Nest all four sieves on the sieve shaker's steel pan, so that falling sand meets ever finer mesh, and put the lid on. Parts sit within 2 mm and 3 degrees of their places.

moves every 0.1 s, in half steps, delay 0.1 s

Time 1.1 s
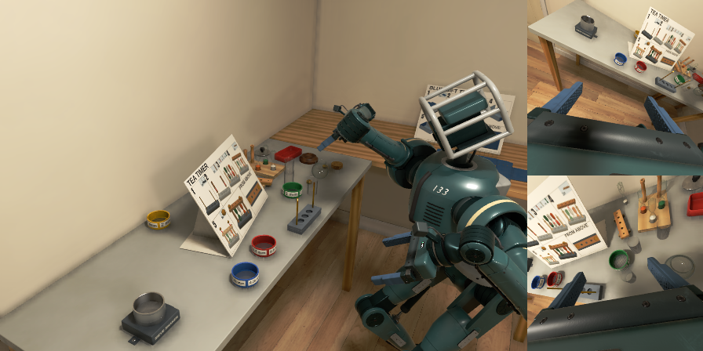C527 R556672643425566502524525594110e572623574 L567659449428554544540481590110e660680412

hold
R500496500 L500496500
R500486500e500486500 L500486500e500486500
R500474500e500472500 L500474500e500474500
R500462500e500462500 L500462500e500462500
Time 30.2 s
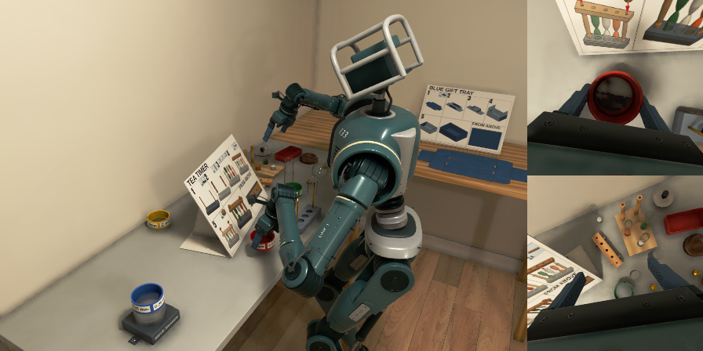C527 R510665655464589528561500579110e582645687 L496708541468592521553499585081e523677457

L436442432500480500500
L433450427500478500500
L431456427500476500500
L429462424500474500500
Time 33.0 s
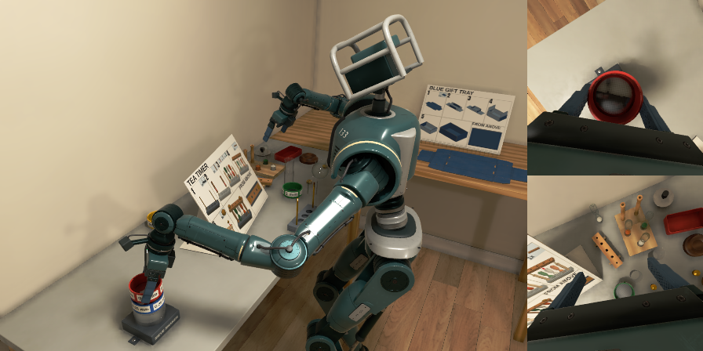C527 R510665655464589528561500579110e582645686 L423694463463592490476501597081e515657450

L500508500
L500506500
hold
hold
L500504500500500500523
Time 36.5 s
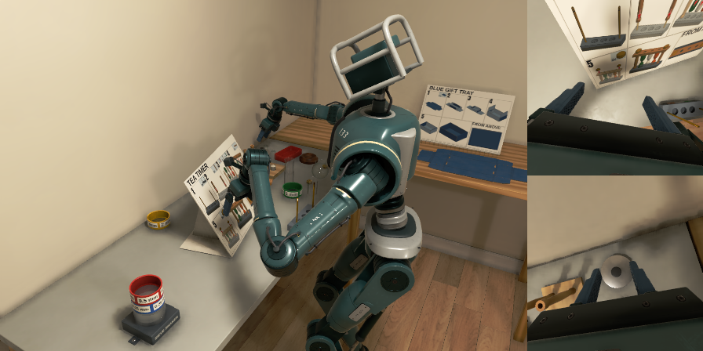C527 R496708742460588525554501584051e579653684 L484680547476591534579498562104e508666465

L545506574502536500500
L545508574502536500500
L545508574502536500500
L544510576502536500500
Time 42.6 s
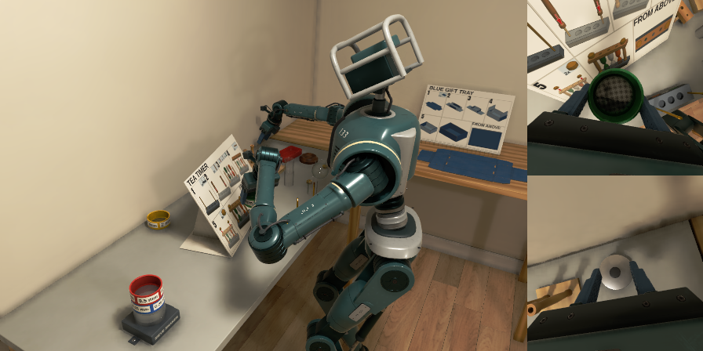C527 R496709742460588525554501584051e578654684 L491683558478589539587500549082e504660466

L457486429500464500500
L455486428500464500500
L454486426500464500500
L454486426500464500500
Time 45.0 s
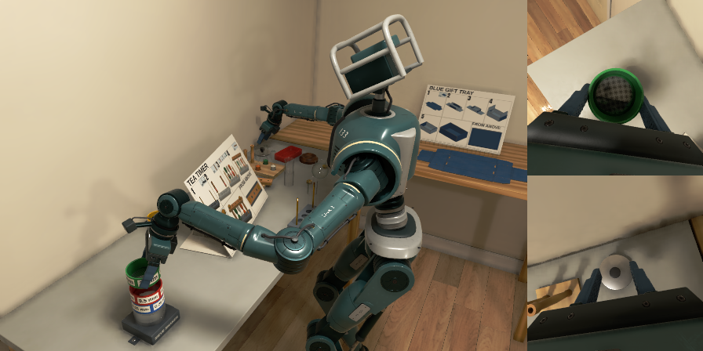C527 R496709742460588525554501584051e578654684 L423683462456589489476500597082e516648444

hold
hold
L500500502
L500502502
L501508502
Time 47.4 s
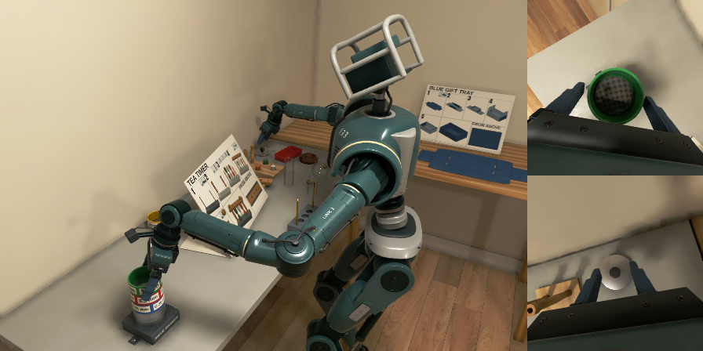C527 R496711741460588525555501584051e579655683 L424688463456589489476500597104e517650444

R499538496
R499532498
R500528500500500500480
R502520500
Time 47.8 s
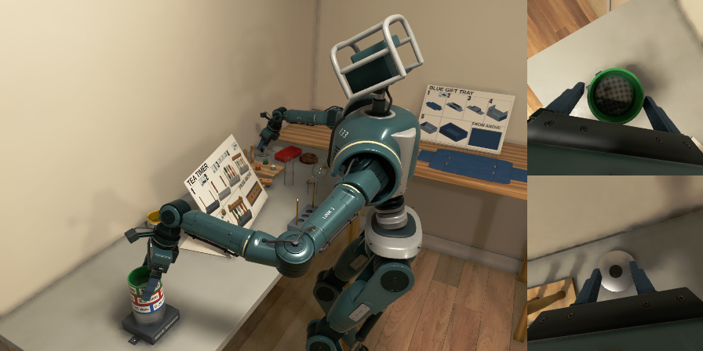C527 R495718740460588524554501584051e577657682 L423688463456589489476500597104e517650444

R500514500
R500508500
hold
hold
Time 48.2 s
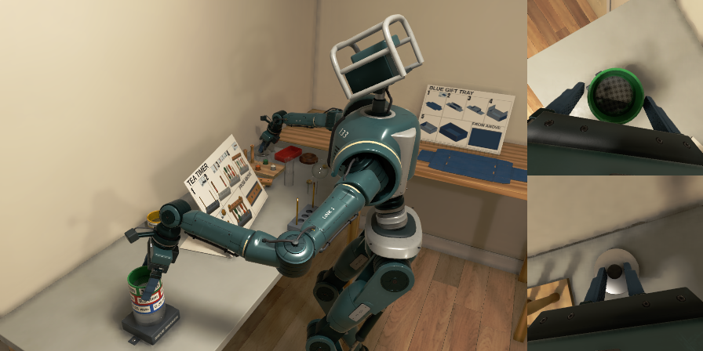C527 R496721740460588524554501584031e577658682 L423688463456589489476500597104e517650444

R500498500500500500481
hold
R500500500
hold
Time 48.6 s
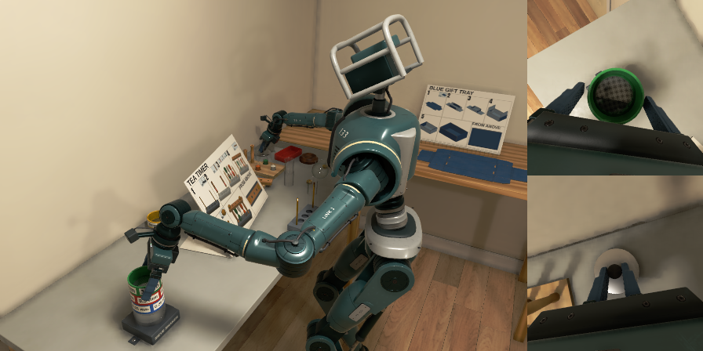C527 R496721740460588524554501584023e577658682 L423688463456589489476500597104e517650444

hold
hold
R498474500 L500482500
R497442497 L501460504500504500500
R494414492 L503444523502514500500
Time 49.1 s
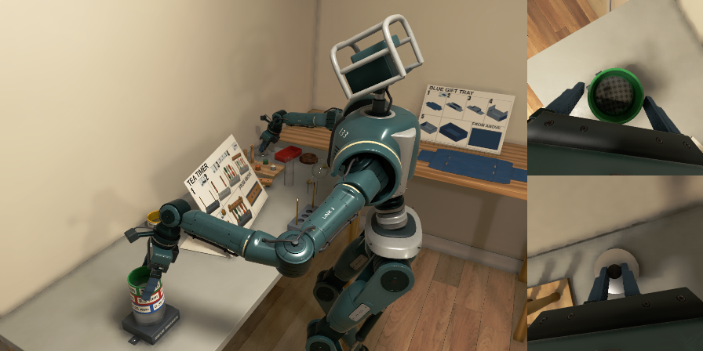C527 R495717740460588524554501584023e578656683 L423685463456589489476501597104e517649444

R491404484 L508440547500524500500
R488400473 L510452564500530502500
R486402462 L512466575501534502500
R485406447 L511474576502534500500
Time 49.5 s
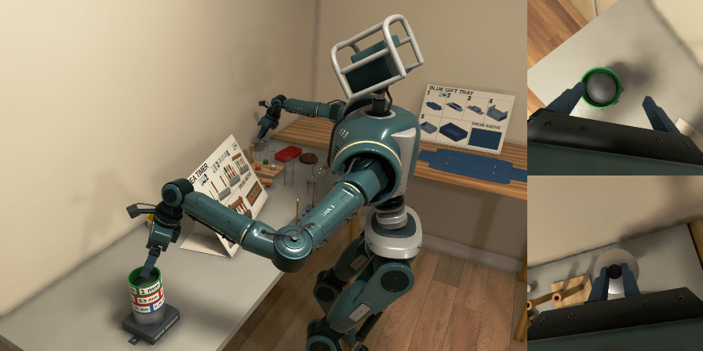C527 R493696735460588525554501584023e582648686 L425674474454589498495500600104e515647445

R486414437 L511476576500530500500
R486424429 L511476568500524502500
R487430421 L509476558500520502500
R492440412498496500500 L507482541500514500500
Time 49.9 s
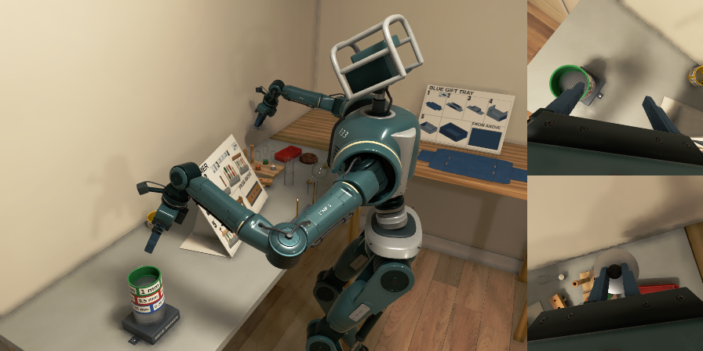C527 R490677721460588525554500584023e584644687 L428668490453588507517501599104e512646448

R493448406498492500500 L504488526502508500500
R494456402498488500500 L503492513502504500500
R495462396498484500500
R498468393498480500500
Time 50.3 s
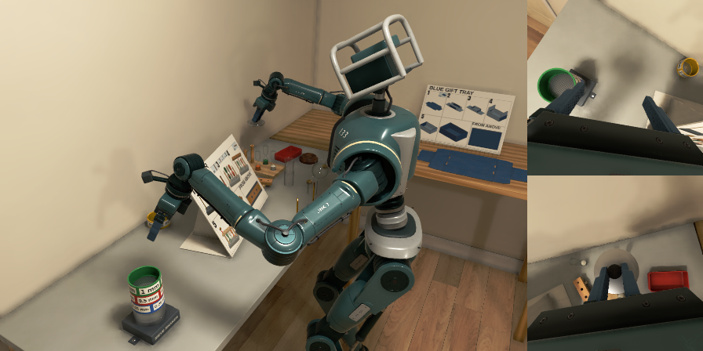C527 R489665700459588522548501588023e583642687 L429666495454588511522500597104e511646449

R500474391498478500500
R501480389500476500500
R503484388500476500500
R505488388498476500500
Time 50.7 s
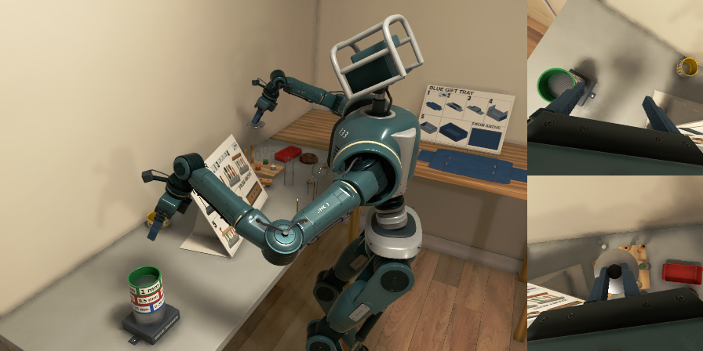C527 R490660676455588515533500594023e580643687 L429666495454588511522500597104e511646449

R507492389499474498500
R511494390499474498500
R513498390498474500500
R513500390498474500500
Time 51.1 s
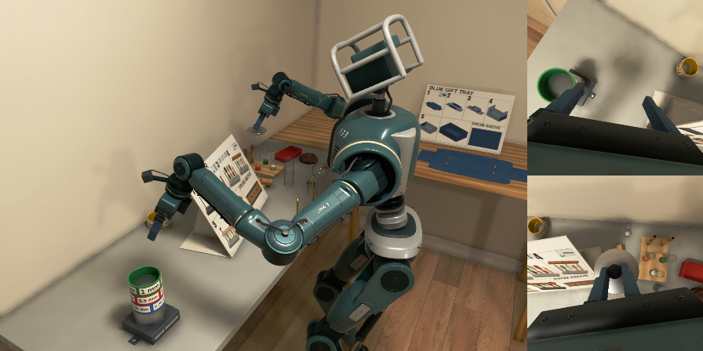C527 R492657652454588506515500599023e572646684 L429666495454588511522500597104e511646449

R515502391500474500500
R515504391500474500500e449504480
R517504391498474500500e449496480
R519506391498474500500e448490478
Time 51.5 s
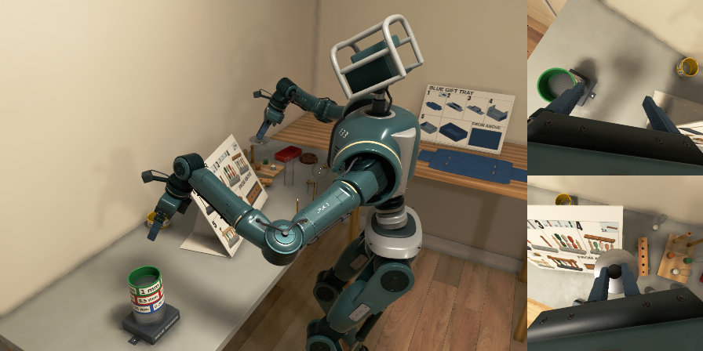C527 R496658627453588497495500600023e561647680 L429666495454588511522500597104e511646449

R521510390498476500500e443488472
R523512392500476500500e438492465
R523512392500476500500e436486458
R523514392498478500500e435488452
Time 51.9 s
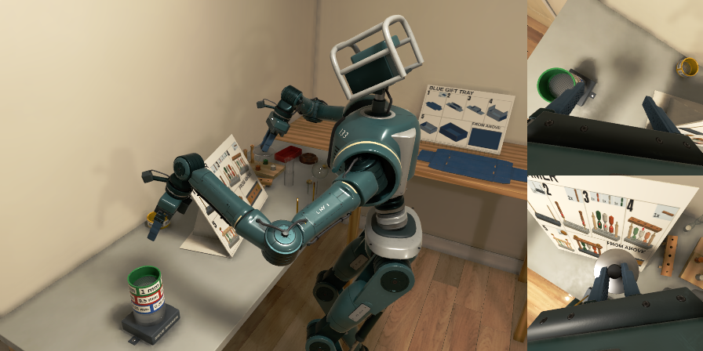C527 R501660603455588489476500597023e547644672 L429666495454588511522500597104e511646449

R522516394498482500500e433496443
R520514404498484500500e439488443
R516512420500486500500e450482449
R512512439500490500500e464492461
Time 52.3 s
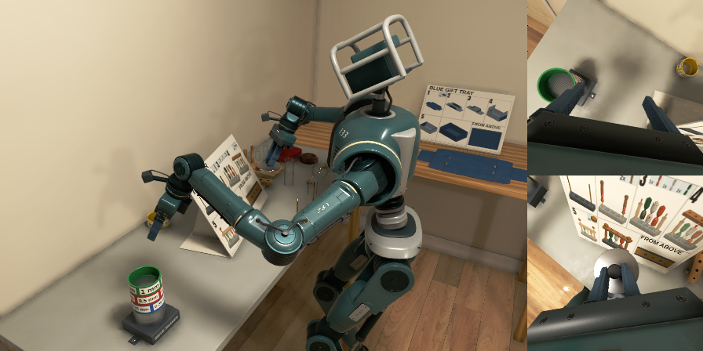C527 R506663581457588482463500593023e533642660 L429666495454588511522500597104e511646449

R506508456
R503504478500498500500
hold
L500500500
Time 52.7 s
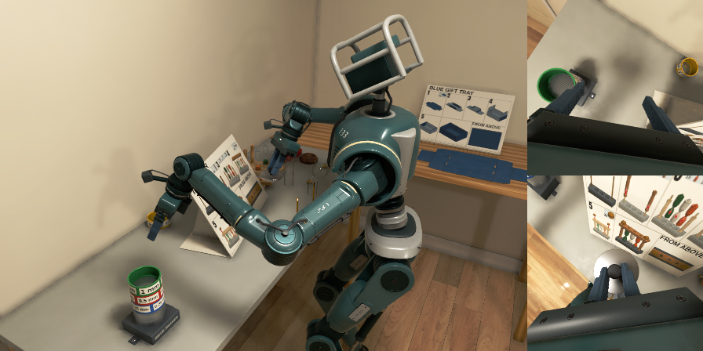C527 R507665573457588481460500591023e530642655 L429666495454588511522500597104e511646449

hold
hold
B499502497
B499506493
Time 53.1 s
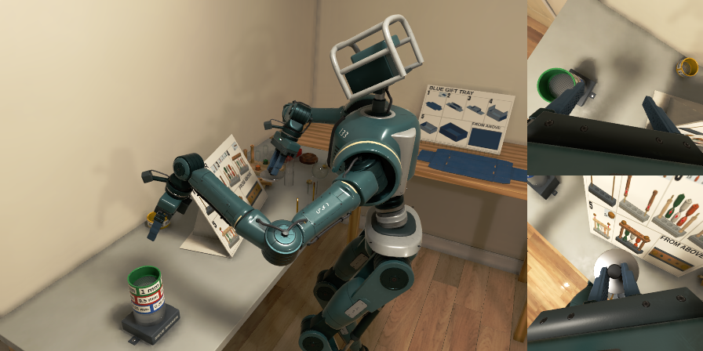C527 R507665573457588481460500592023e530642655 L429666496454588511523500597104e510646449

B500510487
B500514482
B500517477
B499520473
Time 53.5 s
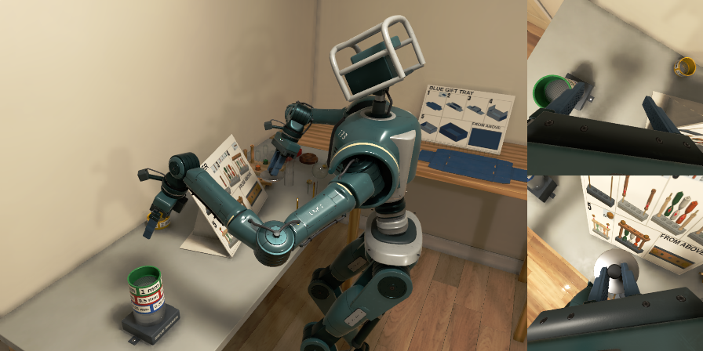C527 R507665572456588483465500594023e534642653 L425666499455588513528500596104e504646448

B499524469
B500527465
B500530461
B500532458
